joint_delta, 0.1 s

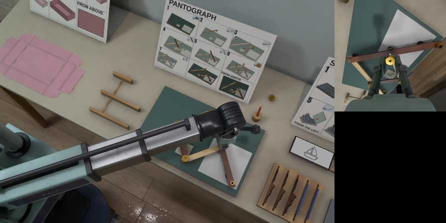R joints -46 92 136 136 0 -93 -165, 555 528 99, 0 0 -100, 52 -85 0, 22. Torso joints 605. Base. Camera 617 131 1239, -23 33 -92, 87 48 -5

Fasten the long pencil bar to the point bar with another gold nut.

R500498500500500502500478 B500500500
